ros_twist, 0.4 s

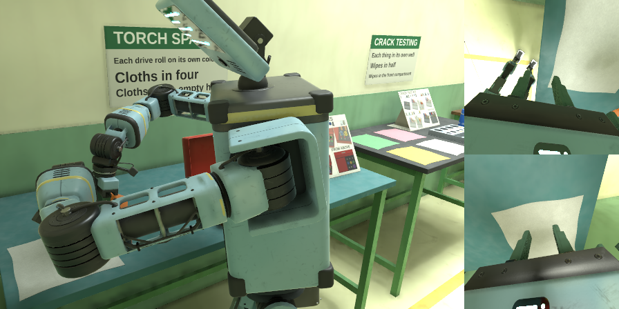R 438 -148 119, 12 11 -99, -59 80 1, 44. L 423 38 110, -7 -5 -100, 45 -89 2, 44. Base. Camera 97 871 665, -5 -94 -32, -100 4 4

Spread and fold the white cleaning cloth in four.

right_twist: {linear: {x: 0.091, y: -0.030, z: -0.024}, angular: {x: -0.02, y: 0.10, z: -0.66}}
right_gripper: {position: 0.044}
left_twist: {linear: {x: 0.018, y: -0.004, z: -0.026}, angular: {x: 0.04, y: -0.16, z: -0.62}}
left_gripper: {position: 0.044}
cmd_vel: {linear: {x: 0.000, y: 0.000}, angular: {z: 0.000}}
